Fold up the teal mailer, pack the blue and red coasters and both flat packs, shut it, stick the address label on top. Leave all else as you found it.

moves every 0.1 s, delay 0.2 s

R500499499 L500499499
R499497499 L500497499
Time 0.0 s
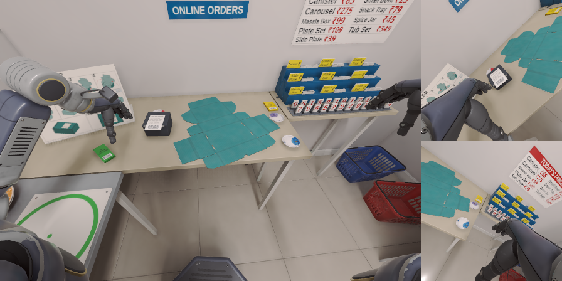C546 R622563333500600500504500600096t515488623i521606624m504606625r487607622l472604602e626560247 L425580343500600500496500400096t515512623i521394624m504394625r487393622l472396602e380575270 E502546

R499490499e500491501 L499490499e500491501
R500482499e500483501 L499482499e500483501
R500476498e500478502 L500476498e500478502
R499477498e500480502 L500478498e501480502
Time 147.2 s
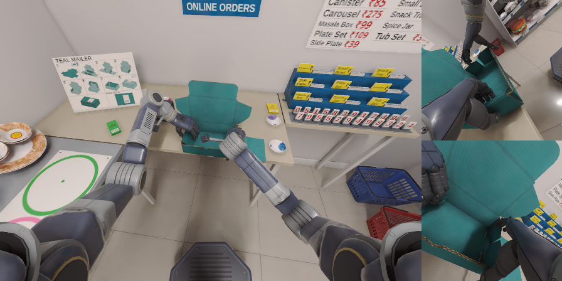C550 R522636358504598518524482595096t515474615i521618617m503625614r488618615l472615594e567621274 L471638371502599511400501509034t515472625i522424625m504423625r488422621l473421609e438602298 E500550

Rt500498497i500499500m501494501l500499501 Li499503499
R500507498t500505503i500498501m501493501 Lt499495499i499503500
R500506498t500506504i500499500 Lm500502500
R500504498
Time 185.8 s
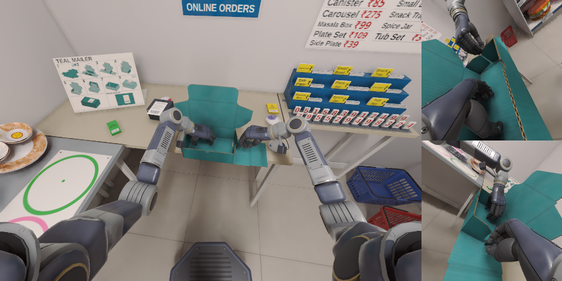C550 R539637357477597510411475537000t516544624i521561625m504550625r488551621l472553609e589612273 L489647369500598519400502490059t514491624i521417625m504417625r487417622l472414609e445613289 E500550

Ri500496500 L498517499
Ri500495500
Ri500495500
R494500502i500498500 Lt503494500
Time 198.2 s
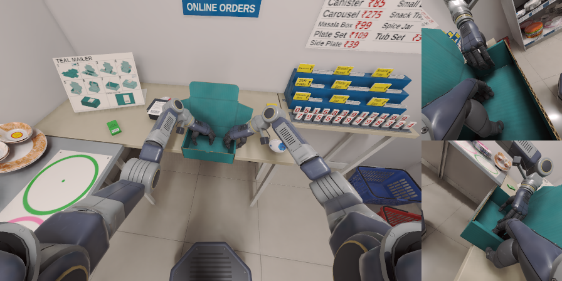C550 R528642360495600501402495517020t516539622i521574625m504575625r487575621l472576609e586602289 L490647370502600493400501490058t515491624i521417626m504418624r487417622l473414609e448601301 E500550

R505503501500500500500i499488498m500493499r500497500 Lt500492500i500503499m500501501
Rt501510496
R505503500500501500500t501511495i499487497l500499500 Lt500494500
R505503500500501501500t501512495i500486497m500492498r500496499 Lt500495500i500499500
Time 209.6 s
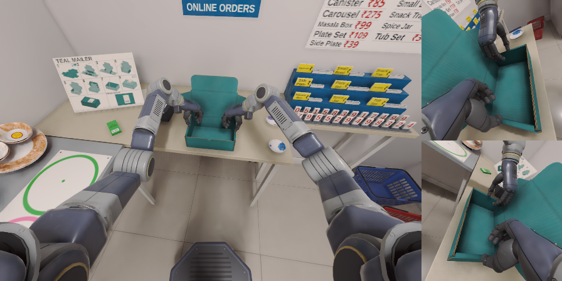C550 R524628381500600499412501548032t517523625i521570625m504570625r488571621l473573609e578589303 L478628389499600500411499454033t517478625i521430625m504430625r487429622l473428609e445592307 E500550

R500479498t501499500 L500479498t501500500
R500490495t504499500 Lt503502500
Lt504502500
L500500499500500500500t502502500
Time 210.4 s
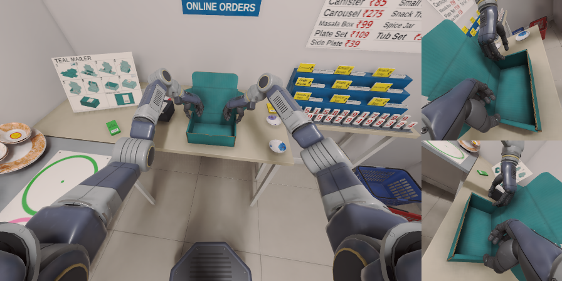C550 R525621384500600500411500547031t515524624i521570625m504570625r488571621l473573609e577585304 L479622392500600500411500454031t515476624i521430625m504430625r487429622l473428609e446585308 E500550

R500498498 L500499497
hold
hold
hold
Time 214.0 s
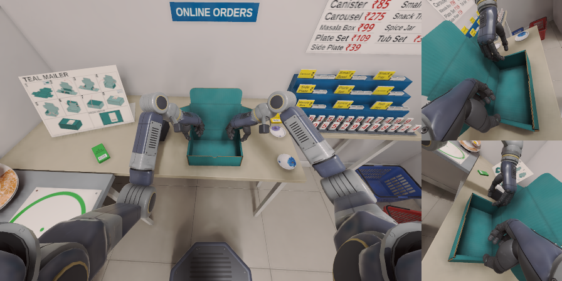C550 R527621354500600500407500538031t515524624i521570625m504570625r488571621l473573609e591598287 L481621357500600500416500446031t515476624i521430625m504430625r487429622l473428609e444614285 E500550

R502500486500499500500 L502499484 B515507493
R502499485500498500500e505502493 L502499483500499500500 B515508493
R502499486e505501494 L502500483500498500500 B514508494
R501499486500499500500 L501500484 B513507494
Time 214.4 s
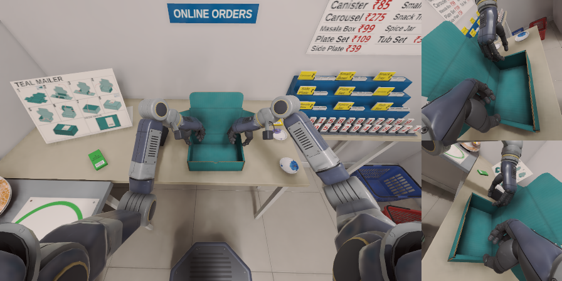C550 R528621348500600500407500536031t515524624i521570625m504570625r488571621l473573609e593600283 L482621351500600500417500444031t515476624i521430625m504430625r487429622l473428609e444618280 E500550

R502500486500499500500 L501500485500499500500 B513507494
R502500487 L502499485 B513507494
R502500488499499500500 L502499486500499500500 B513507495
R502499488499498500500 L501500486 B513507495
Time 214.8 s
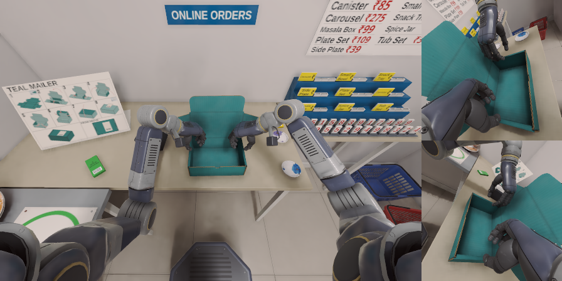C550 R529621343500600500406500535031t515524624i521570625m504570625r488571621l473573609e595602279 L483622344500600500418500442031t515476624i521430625m504430625r487429622l473428609e445621276 E500550

R501499488 L501500486500499500500 B512507495
R501500488500499500500 L502499487 B512506495
R502499488 L502499487500499500500 B511506495
R502499490500499500500 L502500488 B510506495
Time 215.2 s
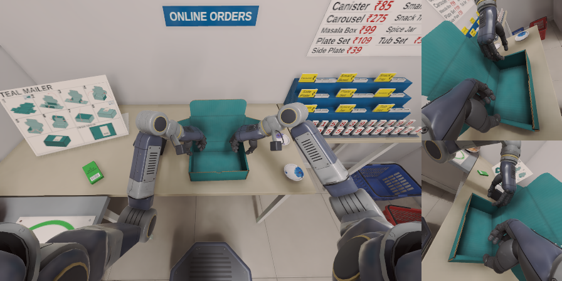C550 R530621338500600500406500533031t515524624i521570625m504570625r488571621l473573609e596604276 L484622338500600501419500441031t515476624i521430625m504430625r487429622l473428609e445623272 E500550

R501500490 L502500489499499500500 B510505496
R501499490500499500500 L501499489 B509504496
R502499492 L501500490500499500500 B508504496
R502500492500499500500 L502500491 B508505497
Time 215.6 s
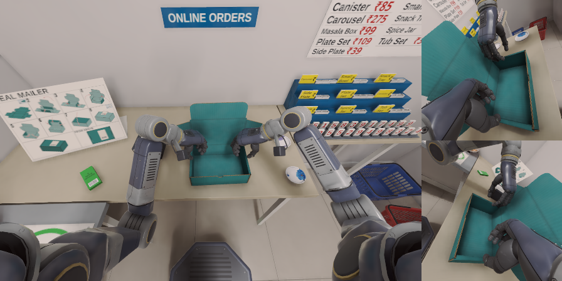C550 R531621333500600500405500532031t515524624i521570625m504570625r488571621l473573609e596606273 L485622333500600500420500440031t515476624i521430625m504430625r487429622l473428609e445624269 E500550

R501500492 L501499491 B508504497
R500499493 L500499493 B507503497
R500499494 L501500494500499500500 B505503498
R501500495500499500500 L501499494 B505503498
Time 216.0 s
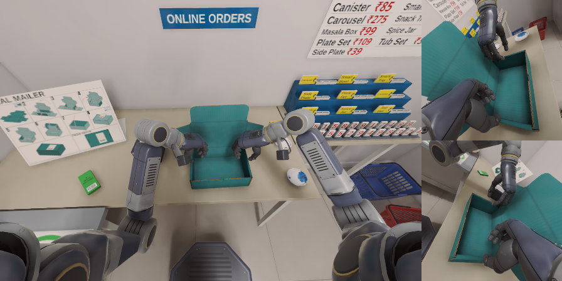C550 R532621330500600500405500531031t515524624i521570625m504570625r488571621l473573609e596607271 L485622330500600500420500439031t515476624i521430625m504430625r487429622l473428609e445625267 E500550

R501499495 L500499494 B504502498
R500499496 L500500495 B503502498
R500500497 L500500496 B502502499
R500500497 L500499497 B502501499
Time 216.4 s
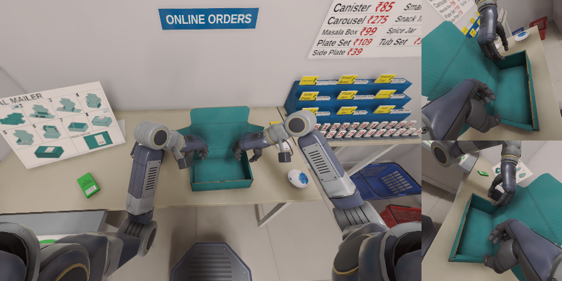C550 R532621329500600500404500530031t515524624i521570625m504570625r488571621l473573609e596608269 L486622328500600500421500439031t515476624i521430625m504430625r487429622l473428609e445626265 E500550

Re503497500
hold
R500499499
hold
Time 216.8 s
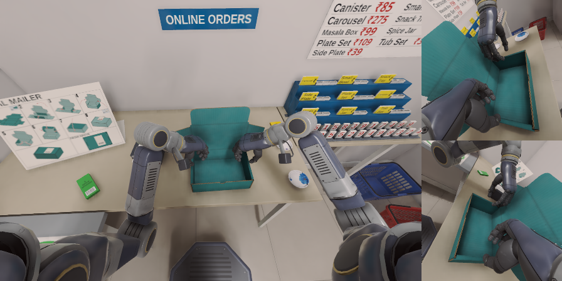C550 R532621328500600500404500530031t515524624i521570625m504570625r488571621l473573609e597608269 L486622327500600500421500439031t515476624i521430625m504430625r487429622l473428609e445626265 E500550

hold
hold
R520499492500495500500t500491500i500508500m500509500r500508500l500508500 L487499493502507500500t500508500i500491500m500492500r500492500l500492500
R541498484500491501500t500483500i500517500m500516500r500513501l500516500 L475498487504514501500t500517500i500483500m500484500r500484500l500483500
R547498482501491501500t500476500i500523500m500523500r500521500l500521497 L471497485505517501500t500520500i500480500m500482500r500484500l500481498
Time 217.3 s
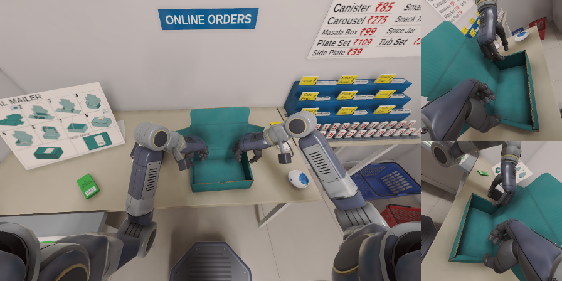C550 R533621328500600500404500528031t515524624i521570625m504570625r488571621l473573609e597607269 L485622327500600500420500440032t515477624i521430625m504429625r487429622l473427609e445626265 E500550

R545498484501494501500t500476500i500522500m500525500r500522501l499520494 L471497486504517501500m500487500r500487500l500488498
R540500489500504501500t501482500i500518499m500519500r500517499l499514494e508500476 L470498487504516502500
R536501494499513500500t500489499r500511499 L469499488504513502500
R535501496499516499500t500496499r500507499 L465500491502501501500
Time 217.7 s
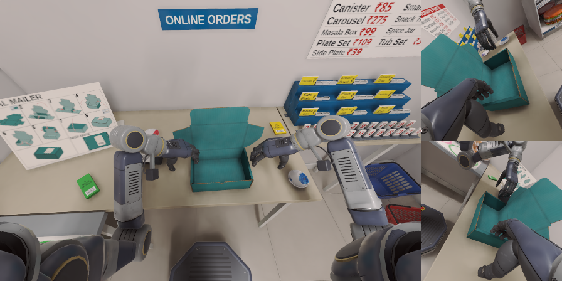C550 R554621321498600501402498520088t515496624i521598626m504599626r488597623l472599605e601608258 L472621321499600508407502462073t514497624i521409625m504410625r487410622l472406608e442627262 E500550

R534501496500517499500 L461501495500489500500
R533503496500518500500 L460502496499484500500
R531506498500518500500 L459502497499483501500e494502491
R527510500500517499500 L457503497500485501500e491501491
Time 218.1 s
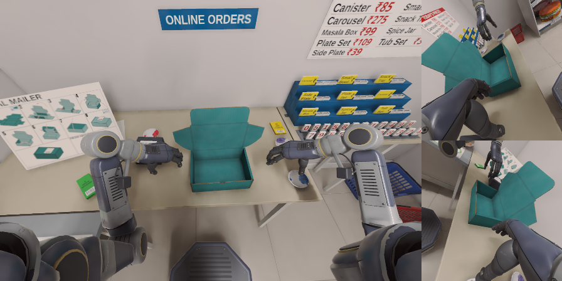C550 R569622320498600501410498543096t515489623i521605625m504605625r487605621l472603603e602610248 L456621318498599510409502459075t514498624i521408625m504409625r487408622l472406607e440628258 E500550

R524514501500517499500 L454505497500487500500e490501493
R523515501500517500500 L452507496500490500500e488500494
R523515501500517500500 L451507496500492500500e486498496
R523516501500517499500 L450507496500492501500e485497498
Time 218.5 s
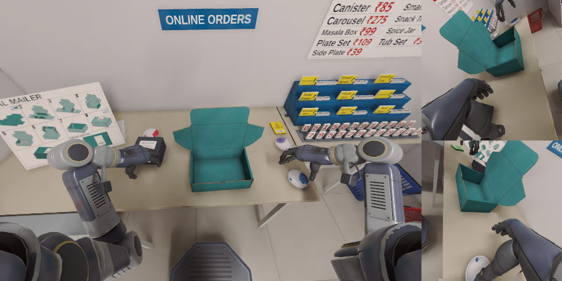C550 R582627320498600501425498566096t515489623i521605625m504605625r487606621l472603603e598614240 L437623317496599509420502440075t514498624i521408625m504409625r487408622l472406608e437628254 E500550

R521515501500516499500 L450508496500492501500
R512508500500510500500 L451508496500493500500
R504502500 L451508496500493500500
L451508496500492501500
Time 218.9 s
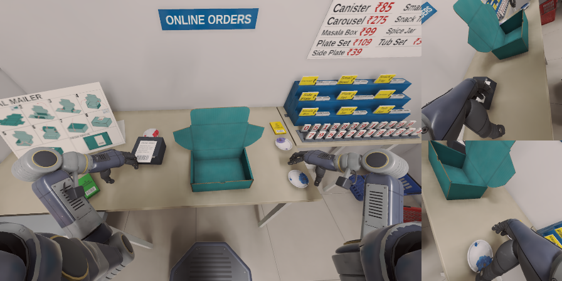C550 R591634321499600501443498582096t515489623i521605625m504605625r487606621l472603603e593618235 L415627316495599509428502431075t514498624i521408625m504409625r487408622l472406608e431628253 E500550

R499499499 L451508496500492501500
L450508496500493501500
L450508495500493501500
L451507496500492500500
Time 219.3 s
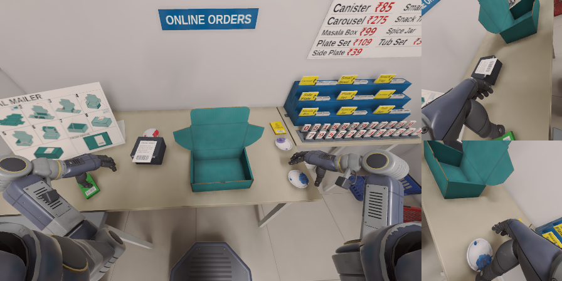C550 R592634321499600501444498583096t515489623i521605625m504605625r487606621l472603603e592618235 L392630314494599508436502423075t514498624i521408625m504409625r487408622l472406608e424626255 E500550

L455507496500493500500
L472504497500496501500
L492500498500498501500
L501499499
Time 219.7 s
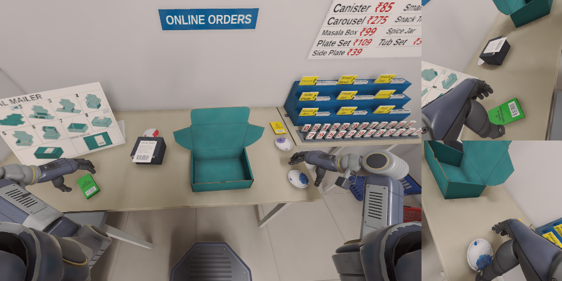C550 R592634321499600501444498583096t515489623i521605625m504605625r487606621l472603603e593618235 L372634313493600507445502417075t514498624i521408625m504409625r487408622l472406608e415621258 E500550

hold
hold
hold
R500499500 L500500501
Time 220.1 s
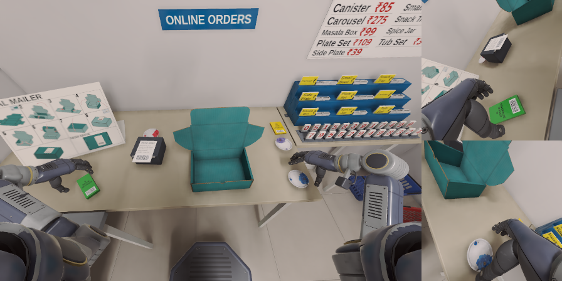C550 R592634321499600501444498583096t515489623i521605625m504605625r487606621l472603603e592618235 L371634313492599507446502416075t514498624i521408625m504409625r487408622l472406608e414621258 E500550

hold
hold
hold
R501513498 L500511499
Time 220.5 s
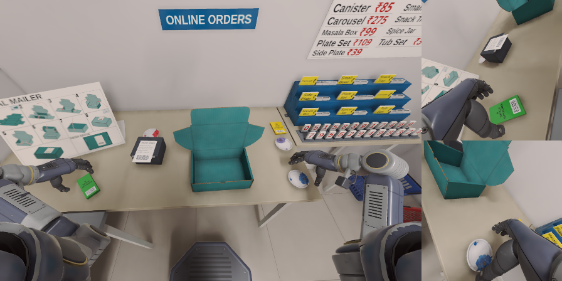C550 R592634321499600501444498583096t515489623i521605625m504605625r487606621l472603603e593618235 L371634313492599507446502416075t514498624i521408625m504409625r487408622l472406608e414621258 E500550

R502525497 L500523500
R501526497e488507494 L501525500
R501521499 L501521499
R501516499 L500516499
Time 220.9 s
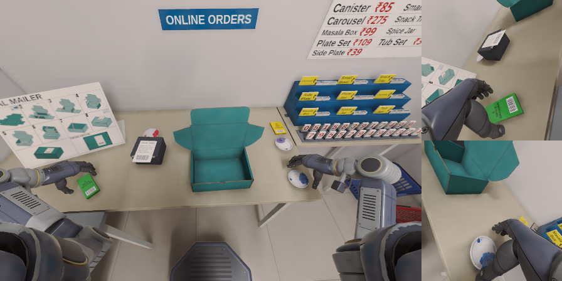C550 R592641321499600501444498583096t515489623i521605625m504605625r487606621l472603603e589620234 L371641313493599507446502416075t514498624i521408625m504409625r487408622l472406608e416622257 E500550

R500511499 L500511499501500501500
R499506499 L500506499
hold
L500499499
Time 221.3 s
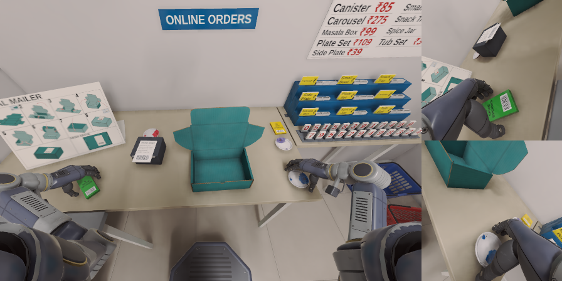C550 R593647321499600501444498583096t515489623i521605625m504605625r487606621l472604603e586622233 L371647313492599507445502416075t514498624i521408625m504409625r487408622l472406608e419624255 E500550

Rt500508501i500496501m500496500r500495500l500497502 Lt501495500i500505500m500504500r500503500l500504501
Rt500509501i500495501m500495500 Lt501494500i500506500m500505500r500504500
Ri500494501m500495500r500495500l500497502 Lt500494500i500506500m500505500l500504501
Rt500505500i500495500m500495500r500495500l500497501 Lt500495500i500506500m500505500r500504500l500507501
Rt500505500m500495500r500495500l501496502 Lt500495500i500506500m500505500r500504500
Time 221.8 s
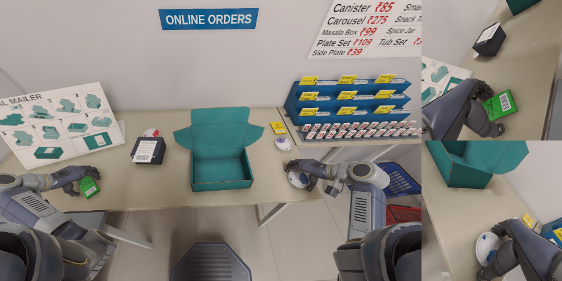C550 R592648321499600501444498583091t515496624i521601626m504602625r488602621l472601604e586622233 L371647313492599507445502416067t515494624i521412625m504412625r487411622l473410609e419624255 E500550

Rt500505500i500497500m500495500r500495500l500495502 Lt500495500i500505500m500505500r500504500l500505500
Rt500506500i500496500m500495500r500495500l500495502 Lt500496500i500505500m500505500r500505500l500504500
Rt500501500i500501500m499500500r500495500l500497501 Lt500496500i500505500m500505500r500505500l500504500
Rt500506501i500499500m500499500r500497500 Lt500496500i500505500m500505500r500505500l500504500
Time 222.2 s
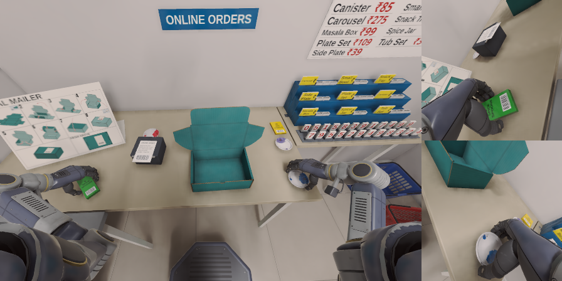C550 R592648321499600501444498583080t515501624i521596626m504596625r488596621l473595607e586622233 L371647313492599507445502416055t515488624i521419625m504418625r487415622l473417609e419624255 E500550

Rt500512501i500496501m500498500 Lt500501500i500505500m500499500r500505500l500504500
Rt500515500i500493501m500496500 Lt499500500i500499500m500501500r500506499l500505500
Rm500495500r500497500 Lt500494500i500501500r500501499
Lt500488499i500504499m500503499r500502499
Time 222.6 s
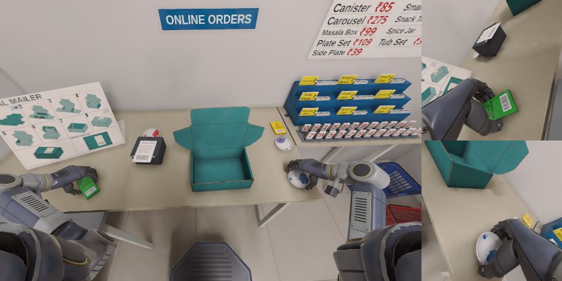C550 R592648321499600501444498583078t516503625i521596626m504596625r488592621l473592608e586622233 L371647313492599507445502416049t515487624i521425625m504422625r487421622l473422609e419624255 E500550

Rt499512500 Lt501485498i500506499m500503499
R501499499 L500499499t500488498m500504499
R501493499m501495500 L500493499t500487498i499508499m500505499l500502500
R500485499 L500485499
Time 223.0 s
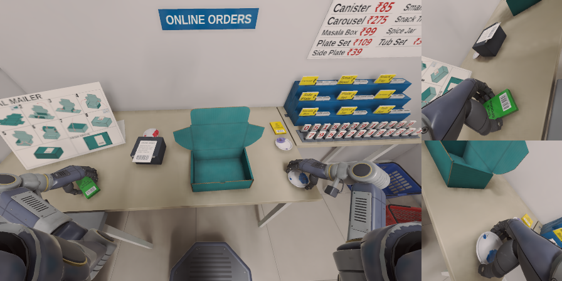C550 R592648321499600501444498583077t516504624i521595626m504596625r487591621l473592608e586622233 L371647313492599507445502416046t516485624i521425625m504422625r487423621l473426609e419624255 E500550

R500478499 L500477499
R500475499 L501475499i500508499r500502500
R500483499 L501483499
hold
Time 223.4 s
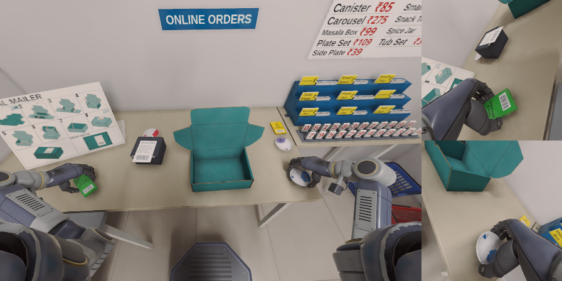C550 R593642321499600501444498583077t515504624i522595626m504596625r487591621l473592608e588621233 L371641313492599507446502416046t516484624i521425625m504422625r487424621l473427609e417623256 E500550

hold
hold
hold
L506478500500504500500
L514459500500507500500
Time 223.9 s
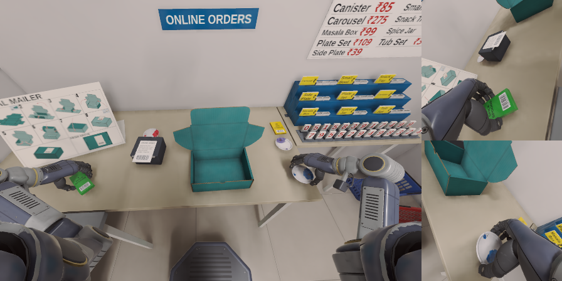C550 R592638321499600501444498583077t515504624i522595626m504596625r487591621l473592608e591619234 L372637313492599507445502416046t516484624i521425625m504422625r487425621l473428609e416622257 E500550

L527466500500508500500e492496499
L540483501500508499500e501504487
L547493502500507499500e510508486
L550496503500506500500e515509490
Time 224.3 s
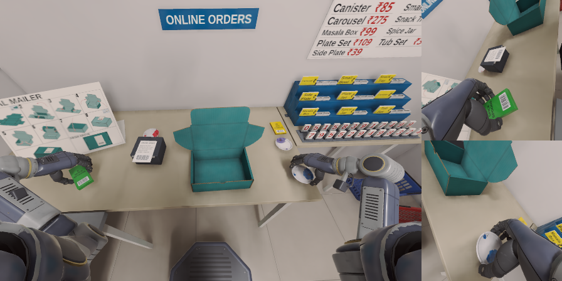C550 R592638321499600501444498583077t515504624i522595626m504596625r487591621l473592608e591619234 L380625314492599508437502422046t516484624i521425625m504422625r487425621l473428609e413620258 E500550

L552498503500506500500t499488498e517509492
L552498502500507499500e513507490
L551497502500507499500e508505489
L550498502500506499500e509505493
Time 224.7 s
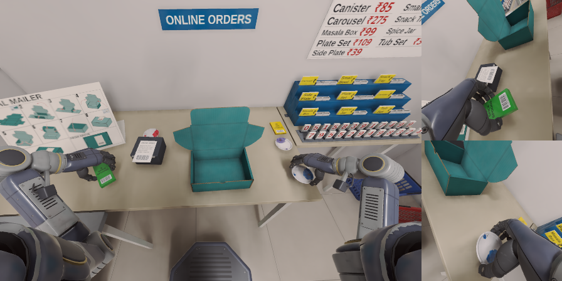C550 R592638321499600501444498583077t515504624i522595626m504596625r487591621l473592608e590619234 L403623315493599509430501429046t515484624i521425625m504422625r487425621l473428609e418624253 E500550

L550498502500506499500e512505498
L550498503500507500500
L551497503500507500500
L550497502500507499500
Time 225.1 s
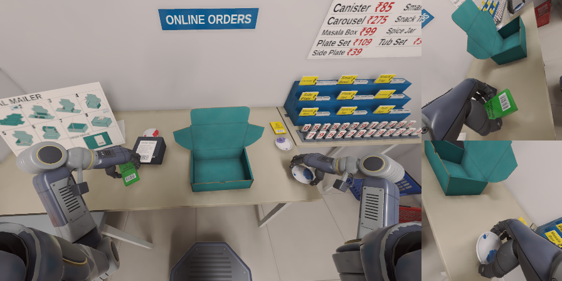C550 R592638321499600501444498583077t515504624i522595626m504596625r487591621l473592608e590619234 L426622317494599509423501436046t515485624i521425625m504423625r487425621l473428609e423626250 E500550

L547498502500510499500
L544498502501513499500
Rt498512500i498494501r501497500 L541497501501515500500
L540498501500517500500
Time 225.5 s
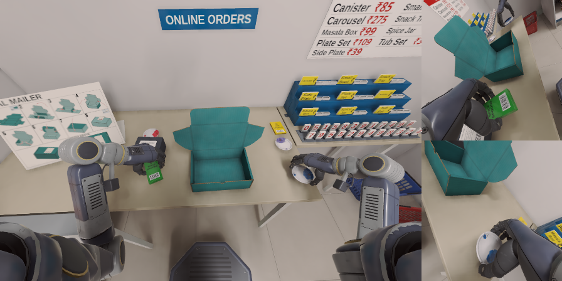C550 R592638321499600501444498583077t515504624i522595626m504596625r487591621l473592608e590619234 L448621318496599510415501448046t515485624i521425625m504423625r487425621l473428609e427627252 E500550

L541498502500516499500
L543499503500513499500
L546500505500509499500
L548501508501505499500
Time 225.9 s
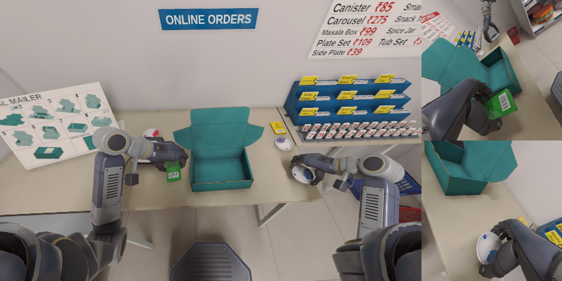C550 R592638321499600501444498583077t514503624i520595626m504596625r488591621l473592608e590619234 L467620320498599510405501470046t515485624i521425625m504423625r487425621l473428609e426625259 E500550

L549501509501503500500e504491524
L549501508500502500500
L548505508500502499500
L546512507
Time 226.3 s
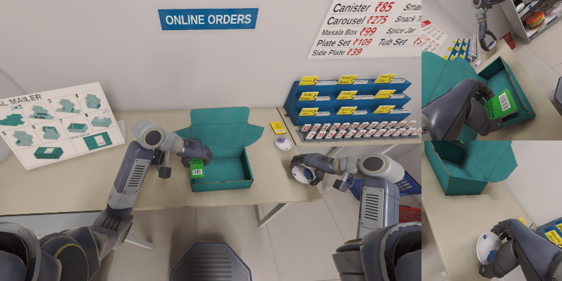C550 R592638321499600501444498583077t514503624i520595626m504596625r488591621l473592608e590620234 L489621323498599510402501478046t515485624i521425625m504423625r487425621l473428609e428622270 E500550

L536522506
Rt500512500 L524532503e513508490
L512541501
L502544500
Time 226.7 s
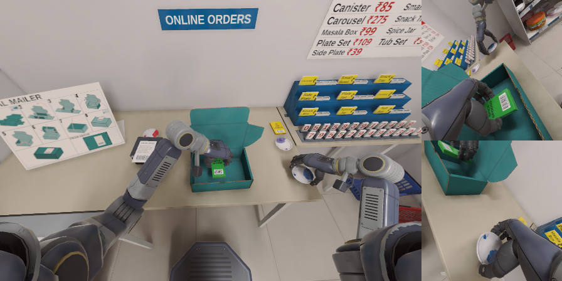C550 R592638320499600501444498583077t514503624i520595626m504596625r488591621l473592608e590619234 L506627326499599510402501480046t515485624i521425625m504423625r487425621l473428609e433620277 E500550

L498534499
L498520499
L498509500501500500500
hold
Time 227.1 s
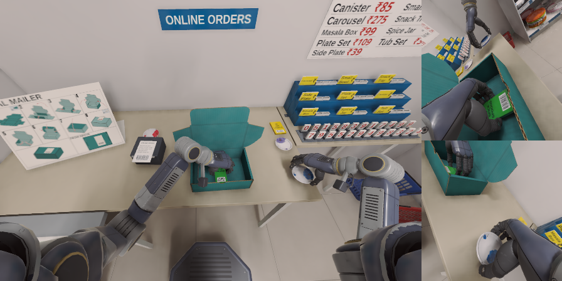C550 R592638321499600501444498583077t514503624i520595626m504596625r488591621l473592608e590619234 L509645326499599510402502479046t515485624i521425625m504423625r487425621l473428609e436624268 E500550

hold
R493478499500496499500 Lt500490499i500506499m500503499r500500501
R486460498500491499500e525484509 Lt500497500i500502500m500501500r500500501
R481466498500488500500e523484510 Lt500501500i500499500m500499500r500499500l500499500
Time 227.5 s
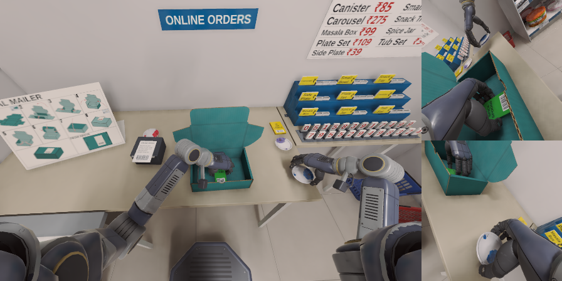C550 R592637321499600501443498582077t514503624i520595626m504596625r488591621l473592608e590619234 L509646327500599511402502480046t515485624i521425625m504423625r487425621l473428609e436625266 E500550

R479480497500486501500 L499498499t500502500i500498500m500498500r500498500l500497500
R476489497500483501500t501513500i500494500m500495500 L499487499t500503500i500497500m500497500r500496500l500496500
R475493497500483500500 L498472500t500504500i500496500m500496500r500495500l500495500
R475495497500483500500 L498459500499500500500t500511500i500487500m500489500r500487500l500486500
